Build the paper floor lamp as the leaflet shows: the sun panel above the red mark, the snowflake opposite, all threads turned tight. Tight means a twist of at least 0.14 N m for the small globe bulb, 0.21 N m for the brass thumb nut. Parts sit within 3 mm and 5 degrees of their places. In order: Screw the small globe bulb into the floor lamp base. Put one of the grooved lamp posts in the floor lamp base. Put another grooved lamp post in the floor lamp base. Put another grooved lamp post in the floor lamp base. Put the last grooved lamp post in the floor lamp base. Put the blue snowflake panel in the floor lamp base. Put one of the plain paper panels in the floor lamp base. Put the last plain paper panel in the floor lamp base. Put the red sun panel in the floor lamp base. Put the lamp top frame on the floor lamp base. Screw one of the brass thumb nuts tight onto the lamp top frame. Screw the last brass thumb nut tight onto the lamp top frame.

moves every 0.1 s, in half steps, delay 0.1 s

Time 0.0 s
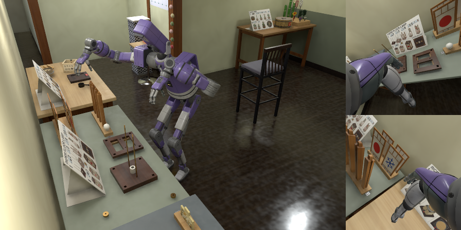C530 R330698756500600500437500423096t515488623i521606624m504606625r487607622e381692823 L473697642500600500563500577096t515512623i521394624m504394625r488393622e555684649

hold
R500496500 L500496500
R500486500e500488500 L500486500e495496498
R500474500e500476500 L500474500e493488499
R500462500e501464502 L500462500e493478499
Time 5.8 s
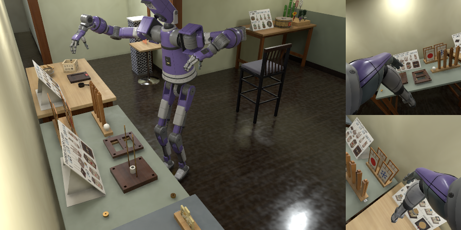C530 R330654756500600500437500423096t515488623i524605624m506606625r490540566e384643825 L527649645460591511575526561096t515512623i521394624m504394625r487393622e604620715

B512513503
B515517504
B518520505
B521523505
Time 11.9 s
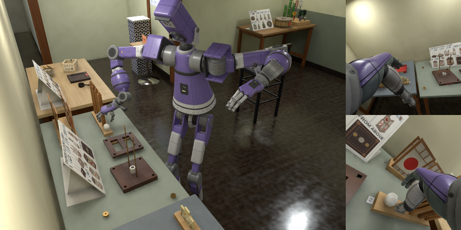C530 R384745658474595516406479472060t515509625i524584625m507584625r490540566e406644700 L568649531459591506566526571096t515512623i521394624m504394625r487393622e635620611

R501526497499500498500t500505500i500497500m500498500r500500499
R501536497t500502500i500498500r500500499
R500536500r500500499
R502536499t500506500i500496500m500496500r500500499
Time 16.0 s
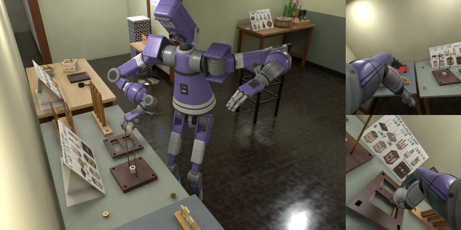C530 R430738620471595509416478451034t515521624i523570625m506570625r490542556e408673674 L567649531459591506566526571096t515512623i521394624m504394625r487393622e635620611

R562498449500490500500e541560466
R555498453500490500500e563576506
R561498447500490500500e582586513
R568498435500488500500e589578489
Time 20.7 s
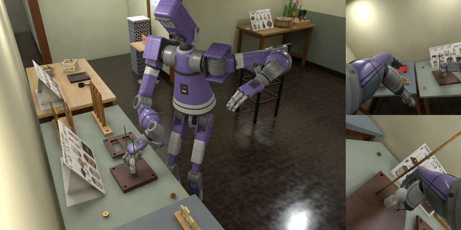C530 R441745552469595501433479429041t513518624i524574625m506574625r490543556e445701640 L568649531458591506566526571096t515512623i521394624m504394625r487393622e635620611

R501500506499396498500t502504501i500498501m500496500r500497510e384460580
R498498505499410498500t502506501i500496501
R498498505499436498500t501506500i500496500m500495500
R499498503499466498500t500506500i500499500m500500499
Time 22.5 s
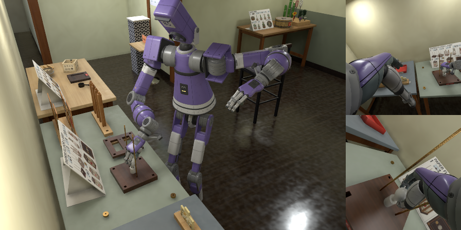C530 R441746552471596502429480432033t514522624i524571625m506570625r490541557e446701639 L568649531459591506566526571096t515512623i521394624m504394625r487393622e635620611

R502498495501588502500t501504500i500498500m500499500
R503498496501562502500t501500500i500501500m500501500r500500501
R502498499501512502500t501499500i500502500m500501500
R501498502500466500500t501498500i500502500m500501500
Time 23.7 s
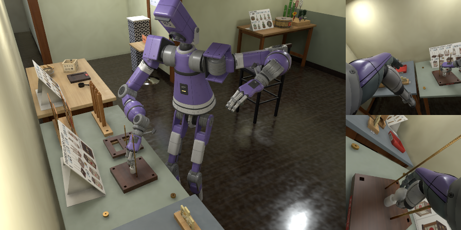C530 R441745552475595482491479403036t515521625i524573626m506572626r490540566e425692653 L567649531459591506566526571096t515512623i521394624m504394625r487393622e635620611

R499500498499520498500t500511498i499493499m500494498r500500497
R501500497502546499500t501515496i499491498m500491497
R502500495502574499500r500500497e577544453
R501500493500598500500t501516496i499490498m500491497r500500497
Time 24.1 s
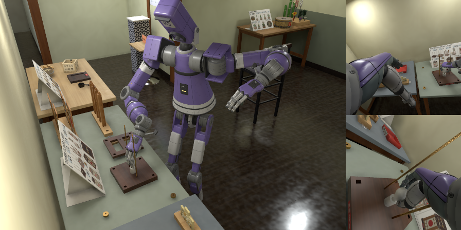C530 R441745552472596491461480410034t515522625i524571625m506571625r490540563e434698648 L567649531459591506566526571096t515512623i521394624m504394625r487393622e635620611

R499500494501608502500i499491498r500500497e616528409
R499500494501608502500t501513498i499494499m500494499r500500498
R500500496502588504500t501504500i499498500m500498500r500500501
R501500497502560504500t501500500i500501500m500501500r500500502
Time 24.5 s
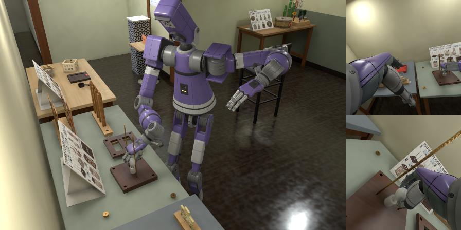C530 R441746551473596510413480454034t514522625i524570625m506571625r490540561e452701634 L568649531459591506566526571096t515512623i521394624m504394625r487393622e635620611

R500500500501512502500t501499500i500502500m500501500
R501500502500466500500t501498500i500502500m500502500e464510536
R500500504500426500500t500498500i500502500m500502500
R499500507500400500500t500496500i500504500m500504500
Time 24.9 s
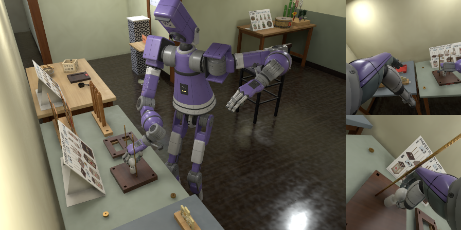C530 R441745551472595510415479452038t515520625i524573626m506573626r490540563e456701629 L568649531459591506566526571096t515512623i521394624m504394625r487393622e635620611

R499500507500390500500e384482598
R501500506499394498500t500505500i499496500m500496500r500500503
R498498505499412498500t500508500
R498500505499436498500m500494500r500500503
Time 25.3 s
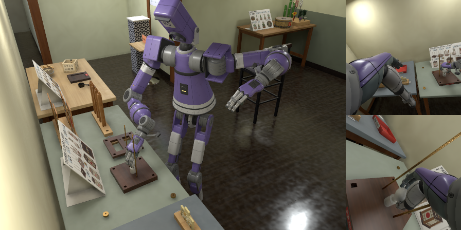C530 R441746552472595488471480406039t515519625i524574626m506574626r490540564e434698648 L567649531458591506566526571096t515512623i521394624m504394625r487393622e635620611

R498500501499464498500t500502499i500498499m500498499
R500500500499492498500t500507498i500495499m500496498
R501500497499520498500t501513497i499493499m500494498r500500497e515510490
R501500497499546498500t501516496i499491498m500492497
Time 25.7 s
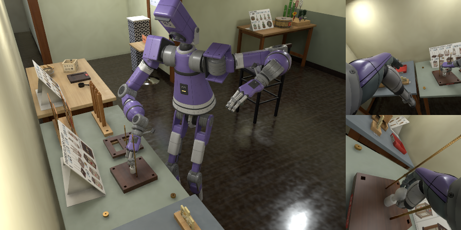C530 R441746552475595482489479403035t515522624i524572625m506572625r490540566e426693653 L567649531459591506566526571096t515512623i521394624m504394625r487393622e635620611

R502500495500576500500
R501500493503598501500r500500497e605544428
R501500493503610501500i499493499
R499498494501608502500t502512498i499495499m500495499
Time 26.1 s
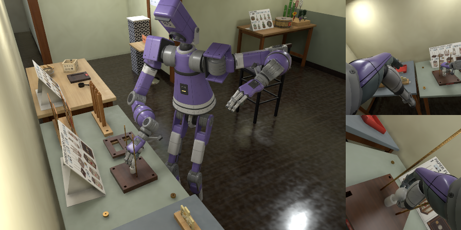C530 R441746552471596502429480432034t514522624i524571625m507571625r490540561e447702639 L568649531459591506566526571096t515512623i521394624m504394625r487393622e635620611

R500498496501588502500t501504500i500498500m500499500r500500501
R501498497501560502500t500499500i500501500m500501500r500500502e544476431
R502498499501514502500i500502500m500501500e492484475
R501500502501466502500t500498500i500502500m500501500
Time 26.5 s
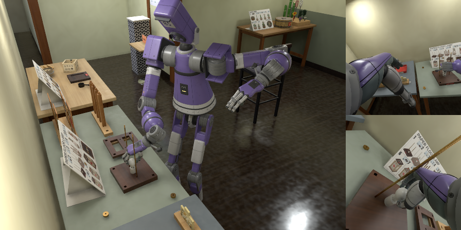C530 R441746551474596515407480469036t514521624i524572625m507573625r490540562e458699626 L568649531459591506566526571096t515512623i521394624m504394625r487393622e635620611

R500500504500426500500t500498500i500502500m500502500
R499500507499404498500t500497500i500502500m500503500
R499500507499394498500i500502500
R499500507500394500500t501504500i500497500m500497500r500500503
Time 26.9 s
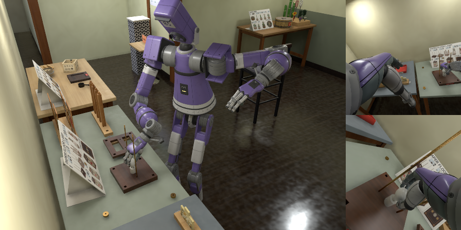C530 R441746552470595496447480418042t514518624i524575625m507576625r490540563e439699644 L568649531458591506566526571096t515512623i521394624m504394625r487393622e635620611

R498498505499412498500t501506500i500495500m500495500
R497498504498438496500e432454534
R498498501498468496500t500501500i499500500m500501500
R497500499499488498500t500505499i499498499m500497499
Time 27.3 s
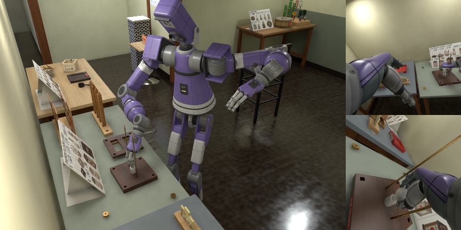C530 R441746552476595482491479403036t515521625i524573626m507573626r490540566e424691653 L567649531459591506566526571096t515512623i521394624m504394625r487393622e635620611

Rt500511498i499495499m500495498r500500497
Rt501515497i499492499m500492498
Rr500500497
Rt500514497m499492498r500500497
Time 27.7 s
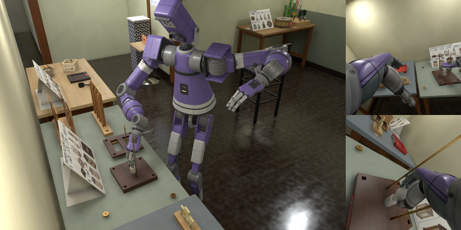C530 R441746552477595482492479402034t515523624i523572625m507572625r490540563e424691653 L567649531459591506566526571096t515512623i521394624m504394625r487393622e635620611

hold
Rr500500497
R498498501500504500500m500493498r500501497
R497498499501522502500
R498500496499546503500r500501497
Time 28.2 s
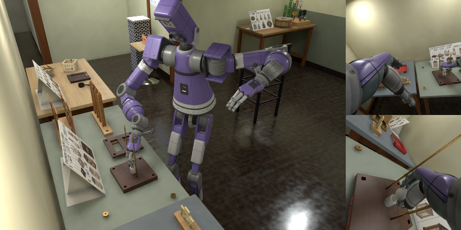C530 R441746552476596482490479403034t515523624i523572626m506572625r490541559e424691653 L567649531459591506566526571096t515512623i521394624m504394625r487393622e635620611

R499500494499576503500
R499500494501598502500e603544429
R496500493501610502500t499515496m500494498r500501499
R496500493501606502500t499512498i500495499m500496499
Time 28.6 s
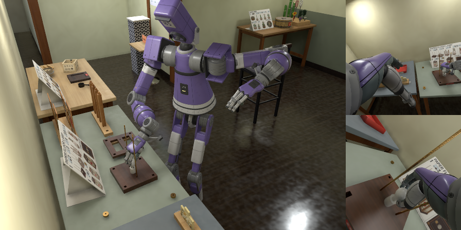C530 R441746551470595502429479433034t516521624i523571625m506571625r490542556e446701638 L568649531459591506566526571096t515512623i521394624m504394625r487393622e635620611

R498500496501586502500t500505500i500499500m500499500
R499500498501560502500t501500500i500501500m500501500r500499501
R500500500501510502500t501500500i500502500m500502500
R499500503501464502500t501499500i500503500m500502500e461510535
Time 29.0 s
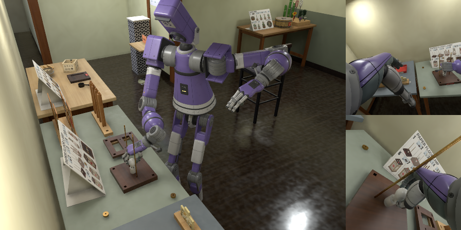C530 R441746551474595515407479470037t515520625i524572626m506572625r490542557e459699626 L568649531459591506566526571096t515512623i521394624m504394625r487393622e635620611

R500500504500426500500t500498500i500503500m500503500
R501500506500400500500t500497500i500504500m500503500
R501500506500388500500e383482601
R502500508499394498500t499505499i500496500m500497500r500499509
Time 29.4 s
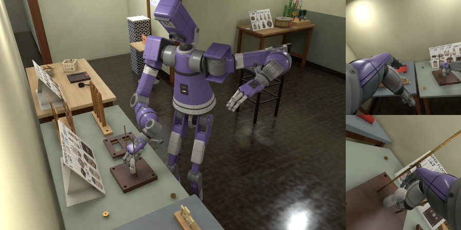C530 R441746552469595496447479418043t516517625i524576626m506575625r490541557e440700644 L567649531458591506566526571096t515512623i521394624m504394625r487393622e635620611

R501500506501410497500t499507500m500495500
R503500505501436497500i500494500
R501498502499464498500t499500500i500499500m500495500
R503500501498490496500t500502500i500498500m500499500
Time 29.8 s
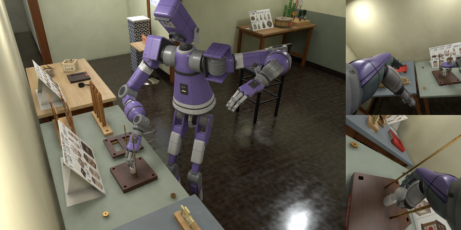C530 R441746552474595483490479403036t515521625i524573626m506571625r490540566e427693652 L567649531459591506566526571096t515512623i521394624m504394625r487393622e635620611

R504500498499518498500t500508498i499495499m500497499r500500499e513510491
R504500498499546498500t501514497i499493498m500496498r500500497
R504500496500576500500t501513497
R503500492500596500500t502513497m500495498r500500497e606544430
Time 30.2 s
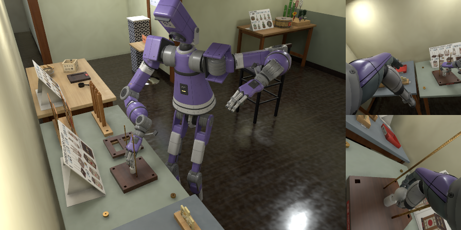C530 R441746552472595488469479407034t515522624i524572625m507571625r490540564e429695651 L567649531459591506566526571096t515512623i521394624m504394625r487393622e635620611

R500500491500608500500t502515497i499493499m500494499r500500497
R500498491501608502500t502512498i499495499m500496499r500500498
R502498495501588502500t501505500i500499500m500499500r500500501e586486408
R502500495499560503500t501500500i500502500m500501500e546476430
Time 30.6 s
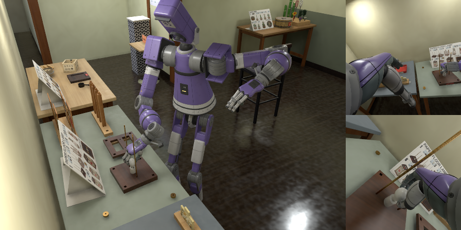C530 R441746552472595510414480454034t513521624i524571625m507570625r490540561e452702634 L568649531459591506566526571096t515512623i521394624m504394625r487393622e635620611

R501498497499512503500t501499500i500502500m500502500e494486479
R501498502500466500500t501498500i500503500m500502500
R498500505502426499500i500503500m500503500
R499502507502402499500t500498500m500503500
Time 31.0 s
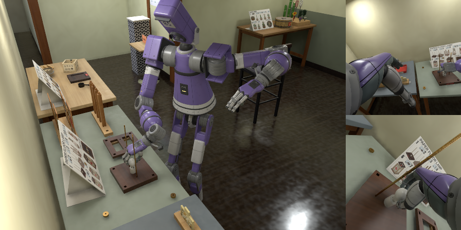C530 R441746551471595509415479452039t514519625i524574625m507572625r490540563e453700629 L568649531459591506566526571096t515512623i521394624m504394625r487393622e635620611

R499500507500392500500t500498500
R501500506500394500500t501505499i500498500m500497500r500500503
R500498504499412498500t501507500i500496500m500495500
R497498504499438498500i500496500
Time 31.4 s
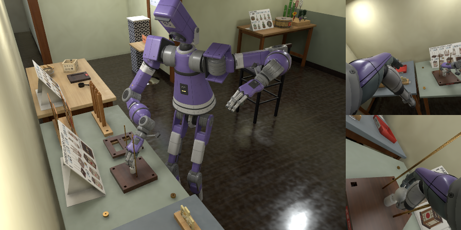C530 R441746552471595488472479406039t514520624i524574625m507573625r490540564e433697648 L567649531458591506566526571096t515512623i521394624m504394625r487393622e635620611

R499500503499466498500t500499500i500496500m500498500
R500500500499492498500t500503499i500499500
R502500499499520498500t500509498i499496500m500496499r500500498e515510490
R501500497500546500500t501516497i499494499m500494498r500500497
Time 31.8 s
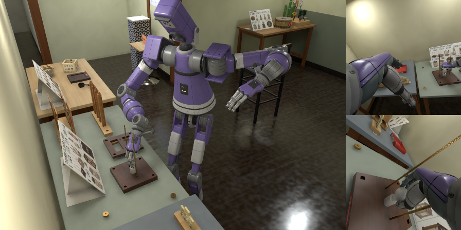C530 R441746552475595482489479403036t515521624i524572625m507572625r490540566e425692653 L567649531459591506566526571096t515512623i521394624m504394625r487393622e635620611

R502500495500574500500m499493498
R501500493500598500500t502515497i499493499m499492498r500500497e606546430
R500500491500610500500r500500497
R498500492501608502500t501512498i499495499m500495499r500500498
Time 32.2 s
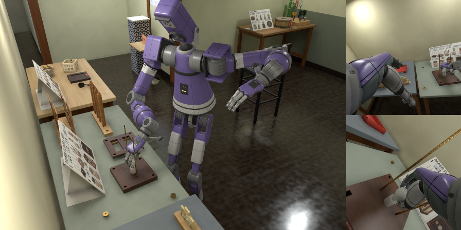C530 R441746552470595499437479425033t515522624i524571625m506570625r490540562e439700644 L568649531459591506566526571096t515512623i521394624m504394625r487393622e635620611

R499500494501586502500t501504500i500499500m500499500r500500501
R500500496501560502500t501500500i500501500m500501500r500500502
R500500500501514502500t501499500i500502500m500502500e507492483
R501500502501466502500t501499500i500503500m500502500
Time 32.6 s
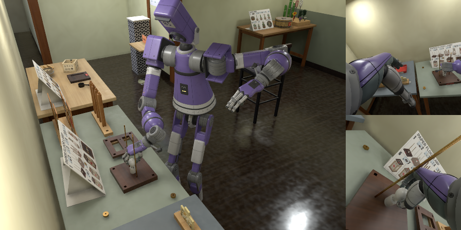C530 R441746551473595514408479467037t514520625i524572626m506572625r490540563e458699626 L568649531459591506566526571096t515512623i521394624m504394625r487393622e635620611

R500500504500426500500t500498500i500503500m500503500
R498500505500404500500t500497500i500504500m500504500
R499500507500394500500e384482595
R499500507499394498500t500505500i500496500m501496500r500500503
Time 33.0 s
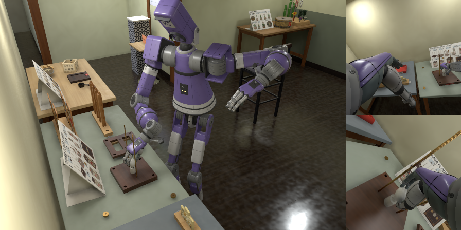C530 R441746552469595498439479423042t514518625i524576626m506575625r490540563e445701639 L568649531458591506566526571096t515512623i521394624m504394625r487393622e635620611

R499498507499414498500t500507500
R497498504499434498500i500494500m500495500r500500503
R498498501499464498500t500501500i500499500
Rt500506498i500497499m500497499
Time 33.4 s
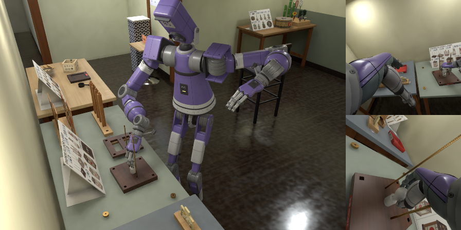C530 R441746552474595482490479403036t515522625i524573626m506572626r490540566e426693652 L567649531459591506566526571096t515512623i521394624m504394625r487393622e635620611

Rt501512497i499494498m500495498r500500497
Rt501517496i499492498m500493497
Rt501516497m500493498
Rr500500497
hold
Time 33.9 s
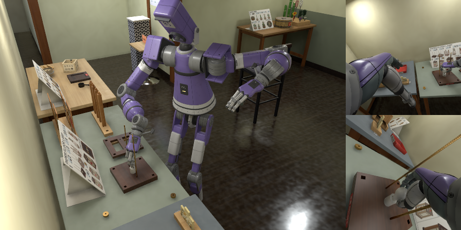C530 R441746552475595481492479403034t515523624i524572625m506571625r490540563e424692653 L567649531459591506566526571096t515512623i521394624m504394625r487393622e635620611

Rr500500497
R500498500500502500500
R502498499502520499500t500515497r500501497
R503498496502544499500e543526474
R504498494500574500500
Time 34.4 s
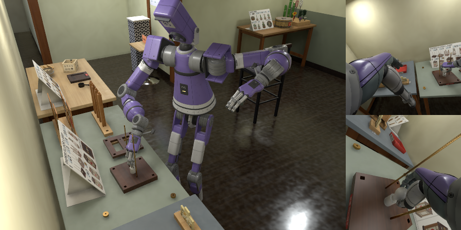C530 R441746552475595483486479403034t515523625i524572625m506571625r490541559e426693652 L567649531459591506566526571096t515512623i521394624m504394625r487393622e635620611

R503498492501598502500t501515496r500501498e605544428
R501498493501608502500
R498498492501610502500t501512497i499496499m500496498
R499498494501588502500t501505500i500499500m500499500r500500501
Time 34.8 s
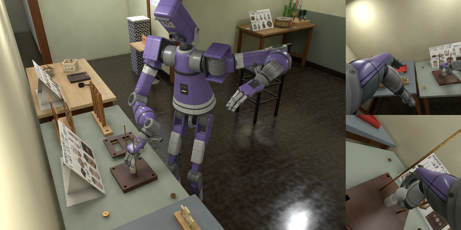C530 R441746552471596502430480432034t514522625i524571625m506570625r490542557e446701639 L568649531459591506566526571096t515512623i521394624m504394625r487393622e635620611

R501498497501560502500t500501500i500501500m500501500r500499501
R502498499501512502500t501499500i500502500m500502500e507492483
R501498502501464502500t501499500i500503500m500502500
R500500504500426500500t501498500i500503500m500502500
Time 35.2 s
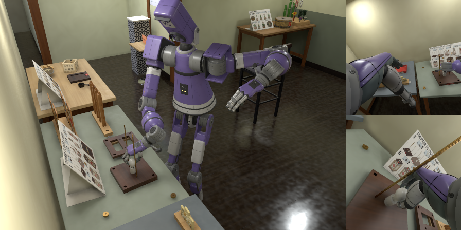C530 R441746551474595515408480466037t513520625i524572625m506572625r490541558e458699626 L568649531459591506566526571096t515512623i521394624m504394625r487393622e635620611

R499502507500402500500t500497500i500504500m500504500e401504596
R500502509500390500500t499497500i500501500
R501500506501394497500t501502499i500498500m500497500r500499509
R499500507501412497500i500496500e404452559
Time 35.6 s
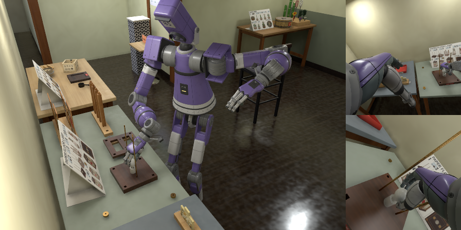C530 R441746552469595496448479417044t514517625i524576625m506576625r490541558e439700644 L567649531458591506566526571096t515512623i521394624m504394625r487393622e635620611

R498500505498436496500t501502499i500496500
R499500503498464496500i500496500m500495500r500500502
R500500500499492498500t500499500i500501500m500499500
R502500499500520500500t500505500i500499500m500498499r500500499
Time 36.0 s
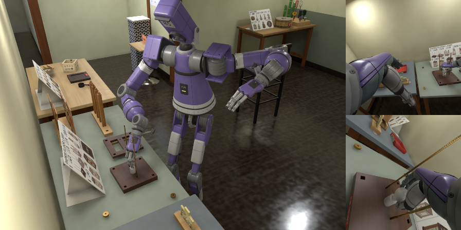C530 R441746552476595482492479402038t515519624i524572625m506571625r490540566e425692653 L567649531459591506566526571096t515512623i521394624m504394625r487393622e635620611

R502502499500546500500t501511499i499497499m500496498r500500497
R503502496500576500500t501515498i499494499m500493498e578544455
R501500493500598500500t502513498i499494499r500500497
R500500491501608502500t502513497i499493499m499492498r500500497
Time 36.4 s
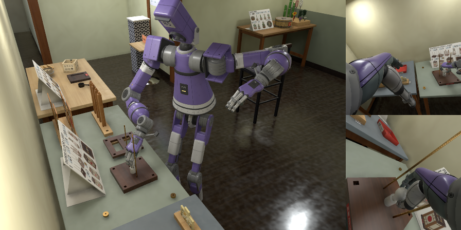C530 R441746552472595490461480410035t515522624i524572625m507571625r490540564e434698648 L567649531459591506566526571096t515512623i521394624m504394625r487393622e635620611

R501500493501608502500t501510498i500495499m500494498r500500498e612506397
R500500496501588502500t501504500i500499500m500499500r500500501
R501500497501558502500t501500500i500501500m501501500
R502498499501512502500t501499500i500502500m500502500
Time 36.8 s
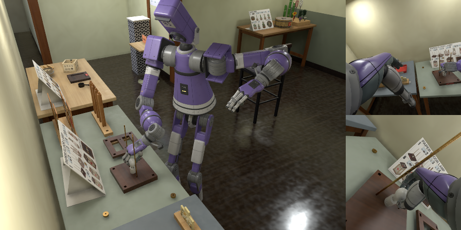C530 R441746551474596513409480464035t514520624i524571625m506570625r490540562e458700626 L567649531459591506566526571096t515512623i521394624m504394625r487393622e635620611

R501500502501466502500t501498500i500503500m500502500
R500500504500428500500t500498500i500503500m500502500
R501500506500402500500t500498500m500502500e398502596
R499500507499392498500m500503500
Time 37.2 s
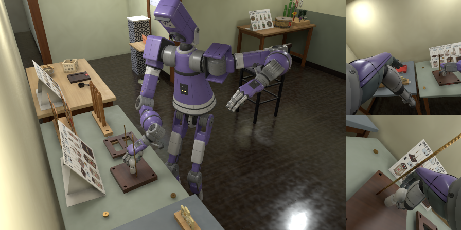C530 R441746551470595508420480444039t515519624i524574625m507573625r490540563e452702634 L568649531459591506566526571096t515512623i521394624m504394625r487393622e635620611

R499502507499392498500t500504500i500498500m500497500r500500503
R499500507499412498500t500506500i500496500m500495500
R498498505499436498500e427454534
R498500501499466498500t501500500i500496500m499500500
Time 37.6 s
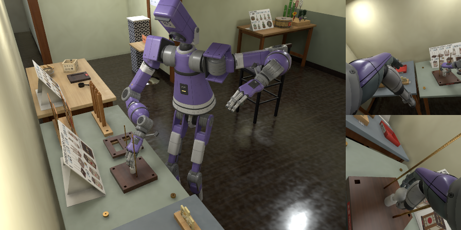C530 R441746552473595486479480405037t515520624i524573625m507572625r490540565e430696651 L567649531459591506566526571096t515512623i521394624m504394625r487393622e635620611

R500500500501492497500t500504499i500499500m500497499
R502500499501522497500t501510498i499497499m500495498r500500497
R501500497500546500500t501516497i499495499m500493498
R502500495500574500500t501514497i499494499m500493498r500500497
